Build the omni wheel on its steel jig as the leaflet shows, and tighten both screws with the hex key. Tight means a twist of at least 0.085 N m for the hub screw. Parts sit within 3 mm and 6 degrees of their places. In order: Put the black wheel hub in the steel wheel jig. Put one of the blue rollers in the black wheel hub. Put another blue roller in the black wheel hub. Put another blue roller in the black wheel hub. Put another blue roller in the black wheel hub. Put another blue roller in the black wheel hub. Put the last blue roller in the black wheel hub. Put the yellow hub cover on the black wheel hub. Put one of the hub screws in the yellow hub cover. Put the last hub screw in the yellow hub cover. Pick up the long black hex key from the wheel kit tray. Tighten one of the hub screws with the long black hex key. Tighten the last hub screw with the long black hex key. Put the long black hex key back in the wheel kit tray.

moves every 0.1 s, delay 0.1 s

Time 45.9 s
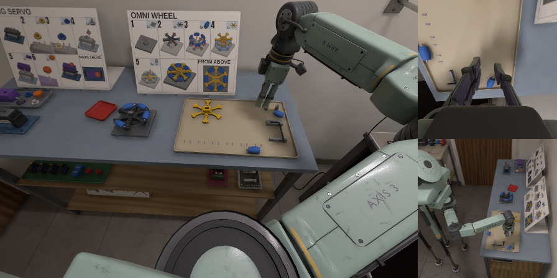C553 R550602366491600504530499595028e579546276

R536517499500527500500
R517516500500513500500
R505511500
R501504500500501499500
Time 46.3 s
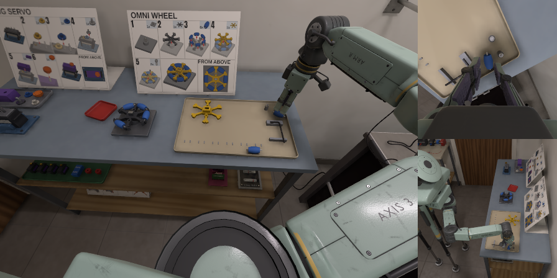C553 R564609366492599507560499580028e581548272

hold
hold
R500505501502498501500
R499511502503497503500
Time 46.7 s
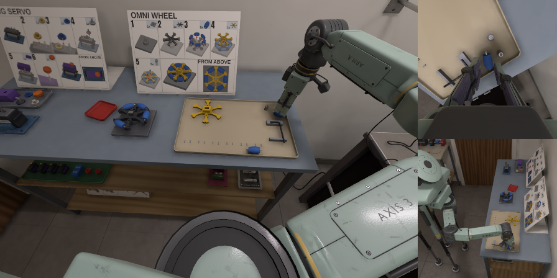C553 R563609366493599507560499580028e581548272

R499516502
R498517502
R498512502
R499505501
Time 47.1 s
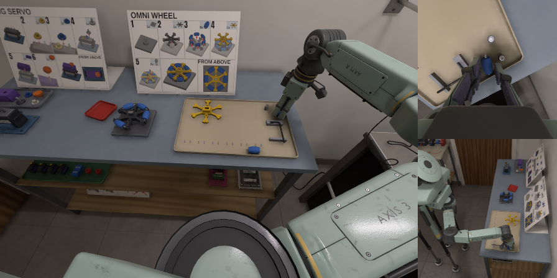C553 R563615367490599509558498581028e582552272

hold
R500500500500500500484
hold
hold
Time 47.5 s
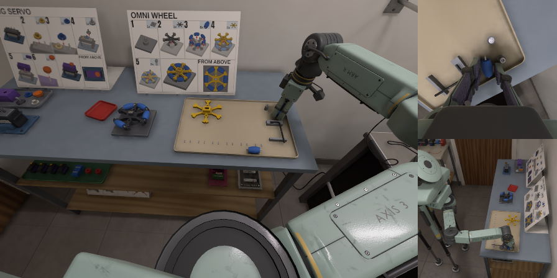C553 R563616367490599509558498581024e582552272

hold
hold
hold
hold
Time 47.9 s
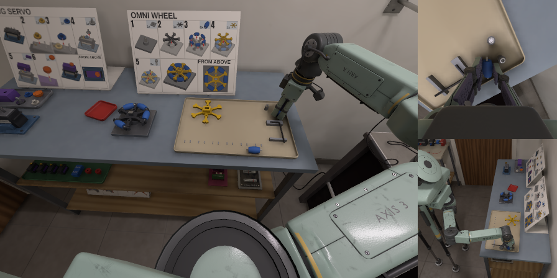C553 R563616367490599509558498581020e582552272

hold
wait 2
R500491500
R498483499500499500500
R487475497501496500500
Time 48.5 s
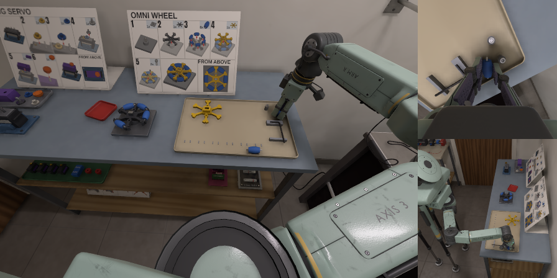C553 R563613367490599509558498581020e582550272

R473473495501493500500
R456478493501489499500
R442485491502486499500
R434490490503484500500e495493507
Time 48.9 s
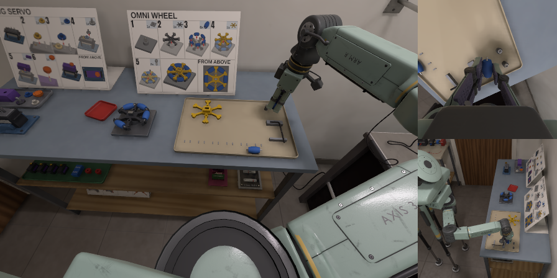C553 R546603364490599510546495589020e580544272

R432491489503484500500e497505513
R433493489502484500500e497511519
R433494489502484500500e492506523
R433494490503483500500
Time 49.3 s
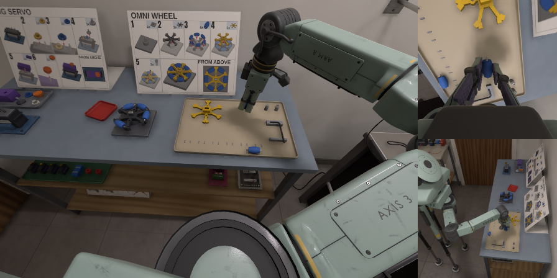C553 R522601360488599512527492596020e577546279

R432495489503483500500
R432496489503483500500
R433497489503484500500
R434497489503484500500e475501535
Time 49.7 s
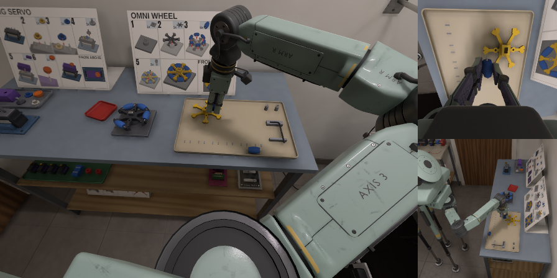C553 R490599355486598513500487599020e569543290

R433498489504484500500e472512541
R432500489504484499500e467510541
R434501490504484499500
R434501490504484499500
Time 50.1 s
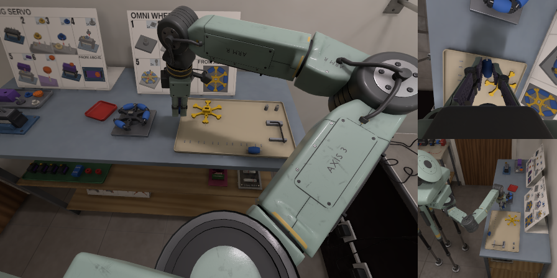C553 R465598351485598515480483596020e554544307

R435502489503484500500
R442507490503486500500
R454511493503489500500
R471514495502493500500
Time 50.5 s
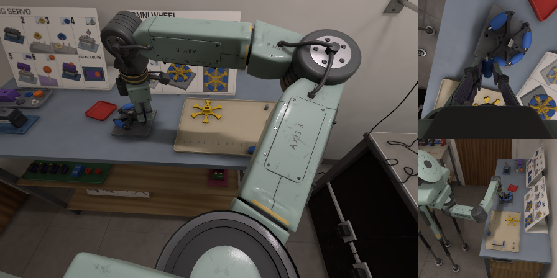C553 R440600346483597515460479589020e536543318

R489514499501497500500
R498509500
hold
hold
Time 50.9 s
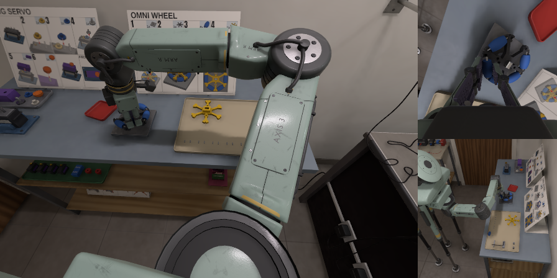C553 R435605345483597516455478587020e534544319

hold
R500500500500501501500
R499501500499504502500
R499502500499505502500
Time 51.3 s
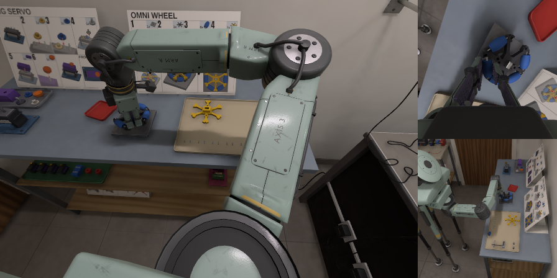C553 R434605345481597516459478588020e534544319

R499503500
R500503500e500505502
R501504500
R500504500500500498500
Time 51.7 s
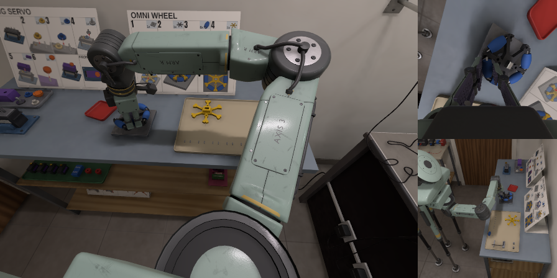C553 R434606345481597516460478589020e535546320

R499505500502500496500
R498505499503500495500
R499506499503500495500e491500504
R500504500502500496500e493505505
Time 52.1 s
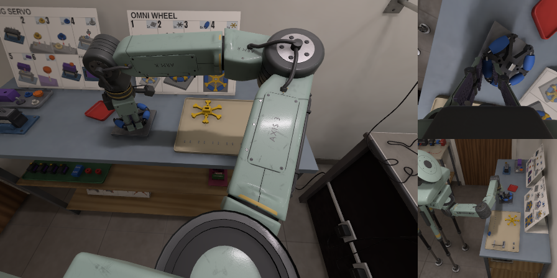C553 R434609345488597519459477588020e531545321

hold
R500501500
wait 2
R500501500500500500514
R500501500500500500507
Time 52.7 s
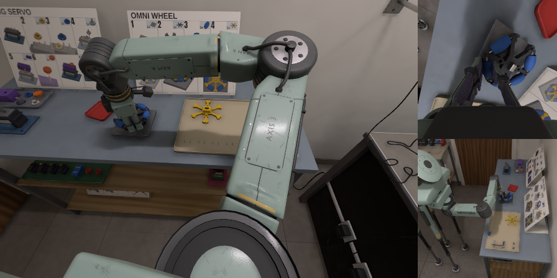C553 R434609345489597520458477588020e530546321

hold
hold
hold
hold
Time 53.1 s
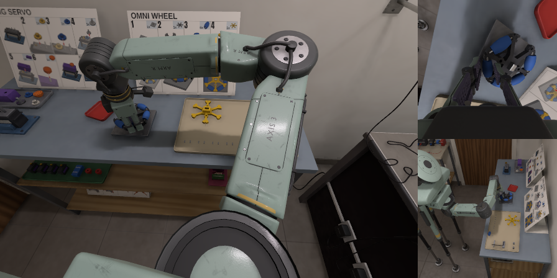C553 R434609345489597520458477588027e530546321

hold
hold
R501493500499499499500
R506484500499495499500
R522478497498483497500
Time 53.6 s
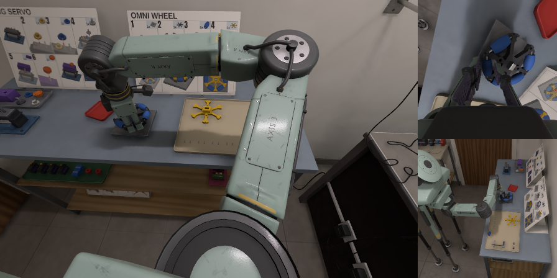C553 R436604345489598519454478586027e531545321

R541478493498470494500
R558485490497458493500
R568492488496450492500e553524477
R570497488495447494500
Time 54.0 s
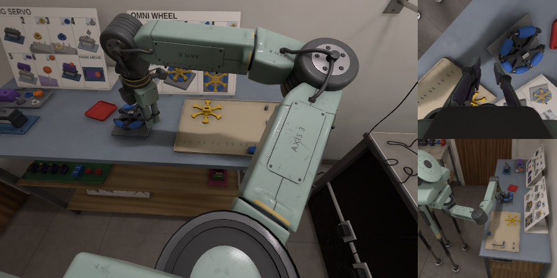C553 R460599341490599508410488543027e549549313

R571499488494446495500
R571500488494446497500
R571502487494446498500
R573504487494445500500e534539469
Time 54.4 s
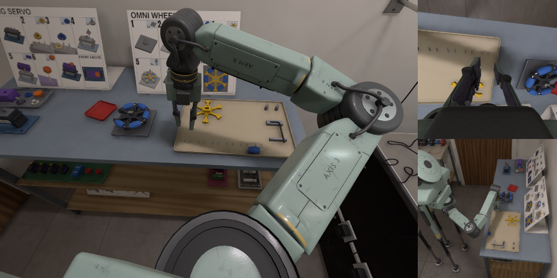C553 R490599336492600494406491468027e568563300

R572505487493446502500
R568506488493448504500e525522466
R566507488493450505500e523509463
R562510489493454506500e520500463
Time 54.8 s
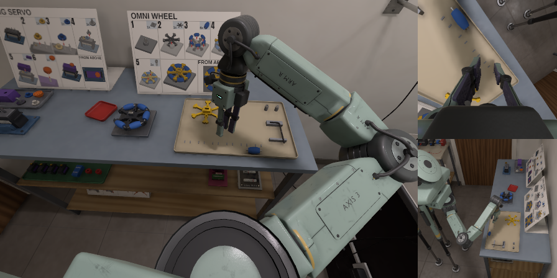C553 R518601331495598480452480415027e580574286

R560516490493456507500e517493463
R542518493495468506500e512488471
R522517496497483503500e506487483
R508512499e503490491
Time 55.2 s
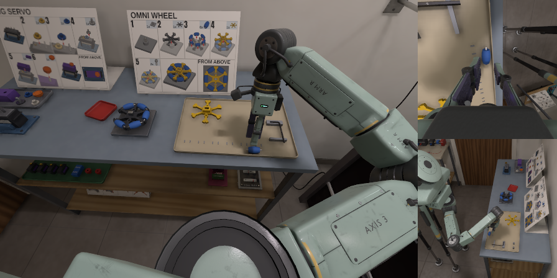C553 R533609329496596472489472405027e585571274

hold
R500501500
hold
hold
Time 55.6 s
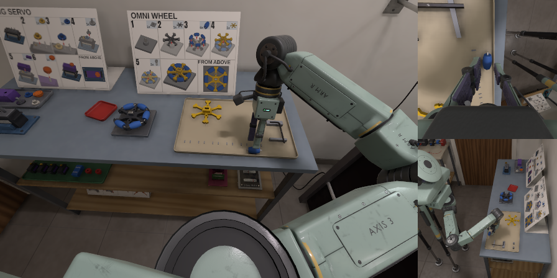C553 R533609329497596472489472405027e585569273

R500504499e501498497
R501510497e502497494
R501515496500501500500e502493492
R500517495e502488490
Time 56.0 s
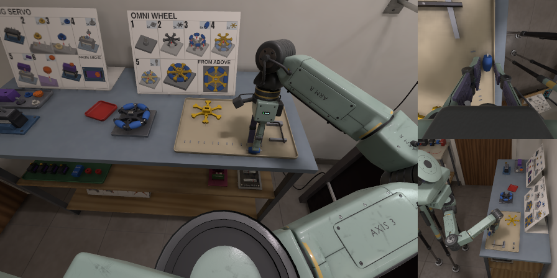C553 R533614327497596472488472405027e586568271

R500512496e501490493
hold
R500501500
R500501500500500500485
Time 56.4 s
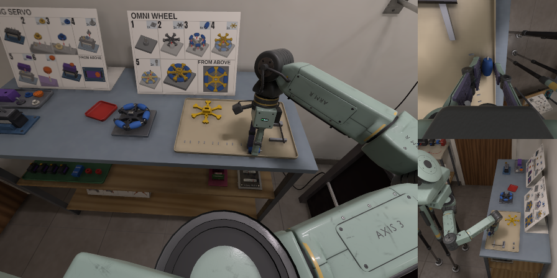C553 R533616327497596472488472405027e586565270

hold
hold
hold
hold
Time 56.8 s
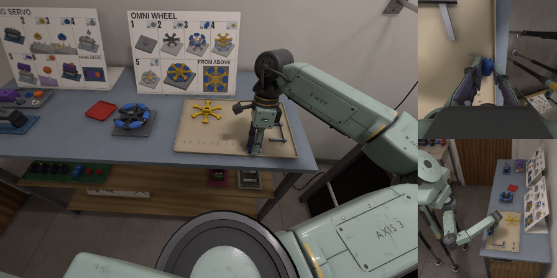C553 R533616327497596473488472405021e586565270

hold
hold
hold
R500491500e499486497
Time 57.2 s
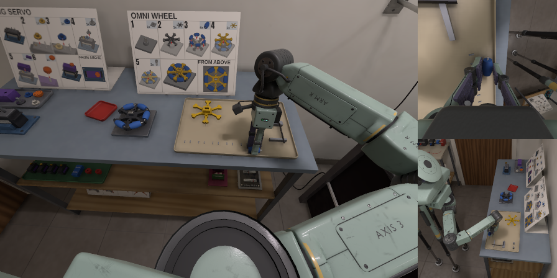C553 R533616327497596472488472405021e586565270

R497482501500499500500e495469498
R485474504501494501500e489457504
R470473508502488501500e485464516
R452478513503481502500e480479534
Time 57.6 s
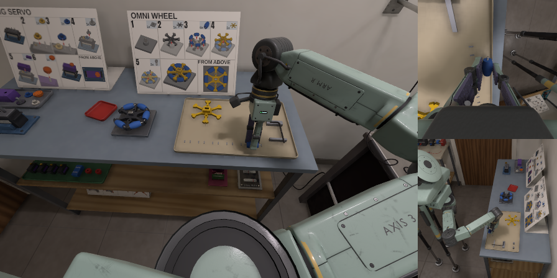C553 R524605329499597474500474403021e582551272

R439485517503477503500
R434490519503475503500
R432491518503473502500
R431492518503473502500
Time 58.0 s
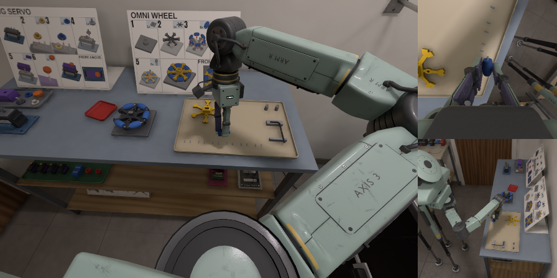C553 R500601335504597478532478408021e569548294

R433494518503473502500
R433495519502473502500
R432496519502473501500
R431497519502473501500
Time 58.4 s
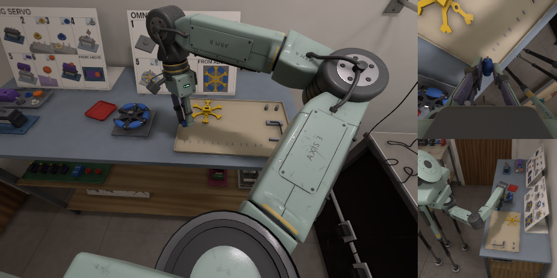C553 R472599343510598483565480427021e546548314

R432498518501474500500
R432499519501473500500
R432501519500473500500
R432502519500473499500
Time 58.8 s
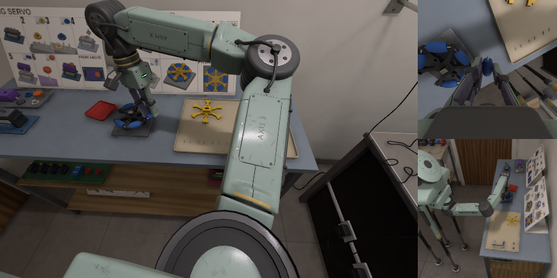C553 R443598350516598488588480457021e517549326

R434503519500473499500
R441508517500476499500e433503501
R450513514500480499500e442498495
R470515510501488499500e465499495
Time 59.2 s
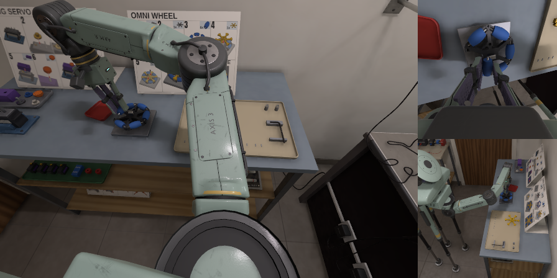C553 R418601356522597492597477490021e487551327

R488514506501494500500
R498510503
hold
hold
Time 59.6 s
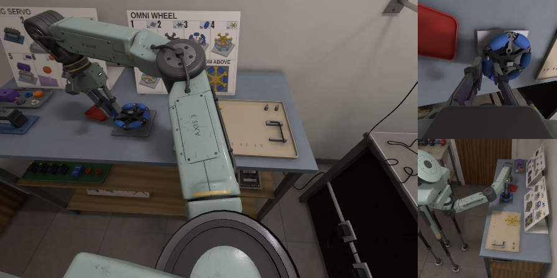C553 R414605358522597494597477495021e484552327

hold
R501501501
R501502501500498500500
R501503501
R500504500
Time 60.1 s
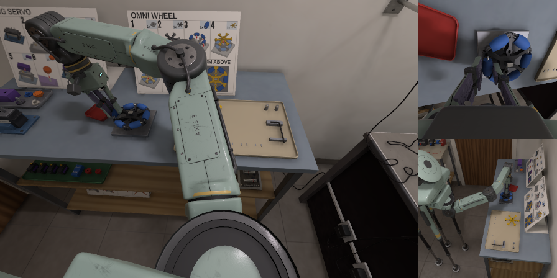C553 R415605358522597495597478497021e484552327

R500505500498500500500
R500505500495500500500
R500505501494500500500
R500506501495500500500
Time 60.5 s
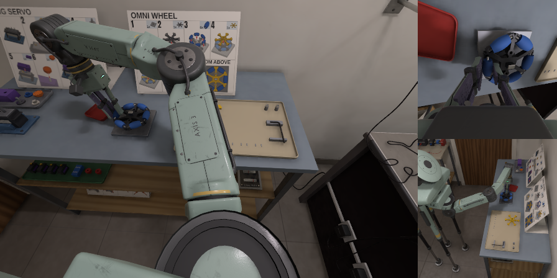C553 R415607358522597489597477498021e483554327

R500505501496500500500
hold
hold
hold
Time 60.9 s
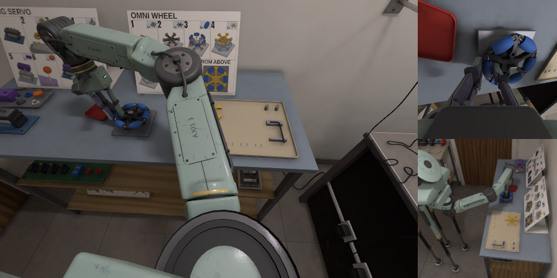C553 R415609358522596486597477499021e482556328

R500500500500500500514
R500500500500500500507
hold
hold
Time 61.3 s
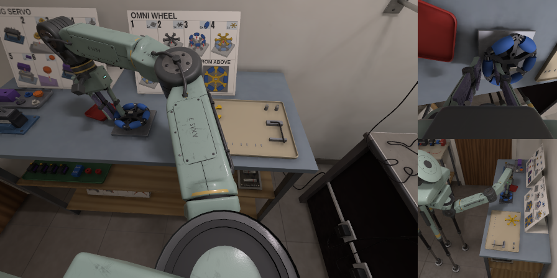C553 R415609358522596486597477499028e482556328

hold
hold
R501491501
R505482501501503500508
R521477503504512500500
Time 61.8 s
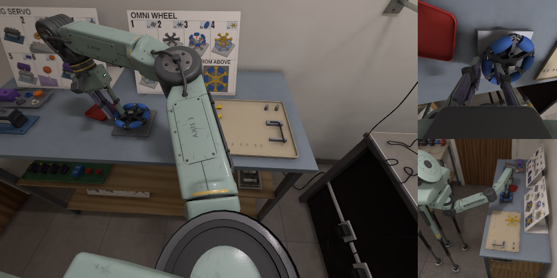C553 R416604359522597486597477495029e482554327

R538479507506522500500
R554484511508531501500
R564490512509537501500
R569496512510539501500
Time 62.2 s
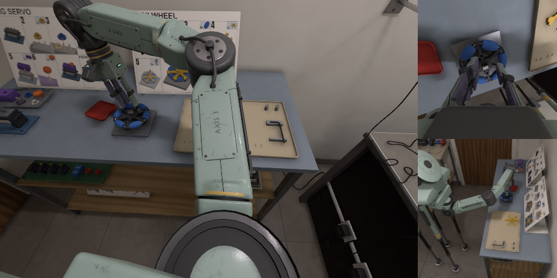C553 R435598362516598490588481457036e505547327

R570498512509540502500
R569501512508540503500e565486478
R568503512507540503500e560489475
R569505512506540503500e556499475
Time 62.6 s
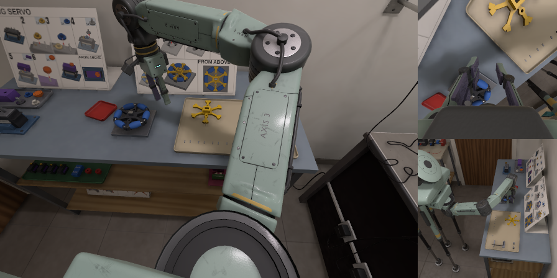C553 R468599368507600496544493410036e533542319

R567507512505539503500e554512476
R562512511504536504500e547515477
R554517509503532504500
R535518506502520502500
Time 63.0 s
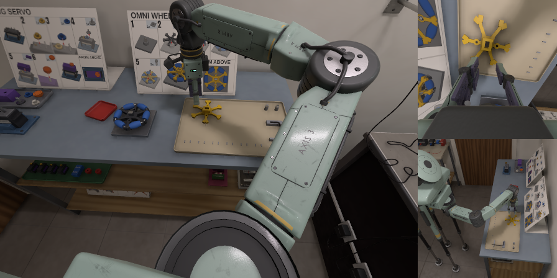C553 R490603372500600499500499400036e553546309

R517517503501510500500
R504511501
hold
hold
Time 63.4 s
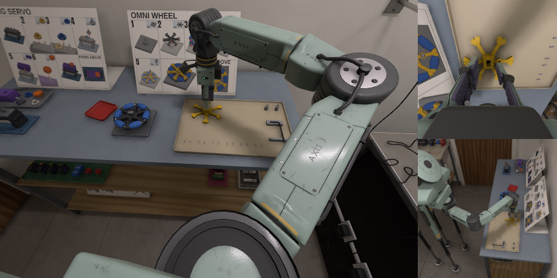C553 R494608373500600500491500400036e556548307

hold
R499505499500499500500
R499511498
R500517498500499500500
R500517499
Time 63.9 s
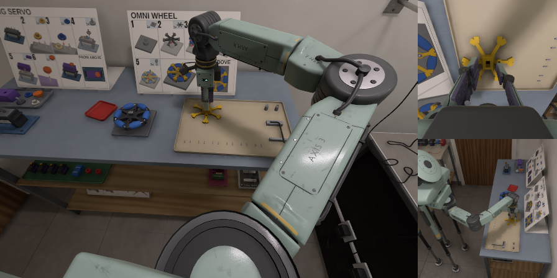C553 R494612372500600500492500400036e557550308

R500512500
hold
hold
R500500500500500500478
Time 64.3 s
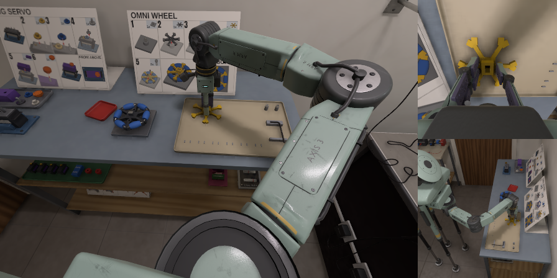C553 R494615372500600500493500400036e557551308

R500500500
hold
hold
hold
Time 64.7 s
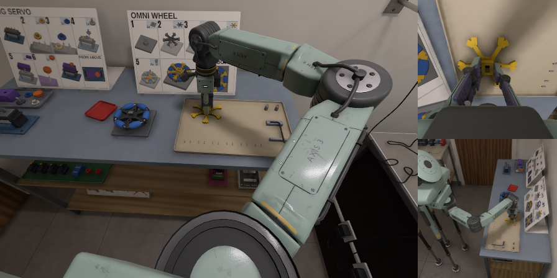C553 R494615372501600500493500400024e557551308

hold
hold
hold
hold
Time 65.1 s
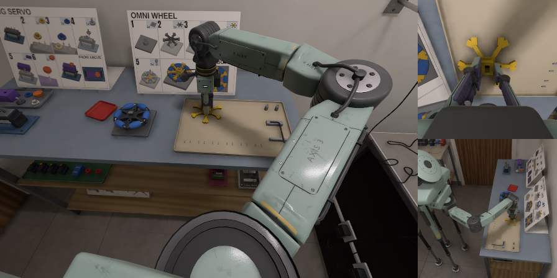C553 R494615372501600500493500400023e557551308

hold
R499491500
R496481499
R482473496
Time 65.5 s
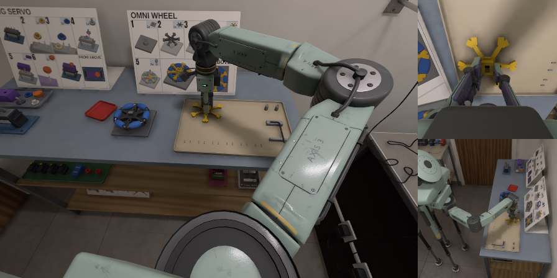C553 R493611372500600500493500400023e556550308

R466471492
R448473489500499500500
R438478486e466494521
R433483485500499500500e462503525
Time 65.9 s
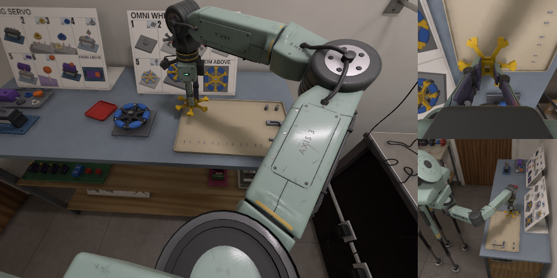C553 R471600367501600500494500400023e546545313

R433487485
R432490485
R432492485500499500500
R434497486
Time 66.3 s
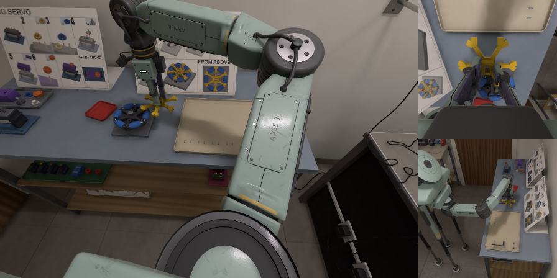C553 R446596361501600500494500400023e526544322

R443503488
R462508491
R479510495
R493507499
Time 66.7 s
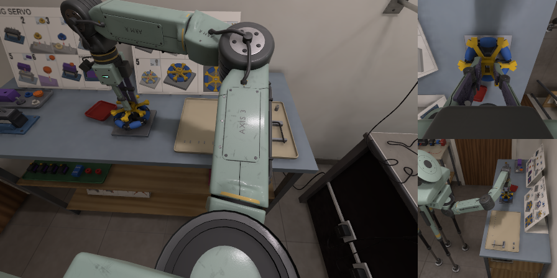C553 R429598357501600500495500400023e512544325

R499502500500499501500
hold
hold
R500501500
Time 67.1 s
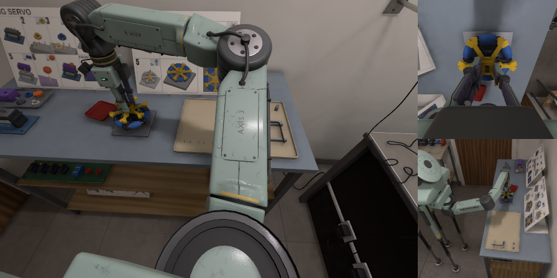C553 R428599357500600500496500400023e512545326

R500503500
R500504500
R500505500
R500506500
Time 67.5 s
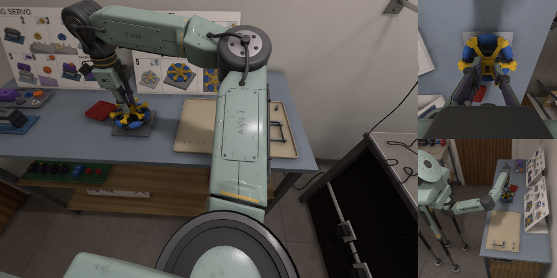C553 R428601357500600500496500400023e512546326

R500506500
R500505500
R500505500
R500505500
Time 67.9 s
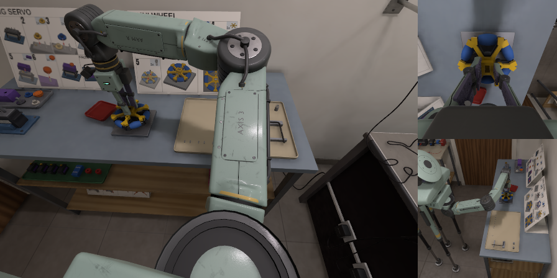C553 R428603357500600500495500400023e512547326

R500505500
R500505500
R500505500
hold
